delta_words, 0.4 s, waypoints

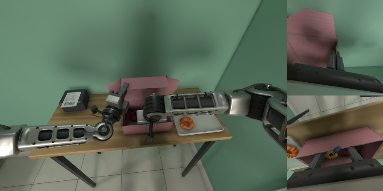R 25 462 320, -4 93 37, -99 0 -10, 70. L -75 313 400, 29 -18 94, 2 -98 -20, 2. Base. Camera 528, 0 68 74, 100 0 0

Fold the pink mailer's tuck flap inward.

R right 0 tipaway 0 L left 1 up 19 away 2 tipnear 25 ccw 1 tipright 3 close 2 B500500500
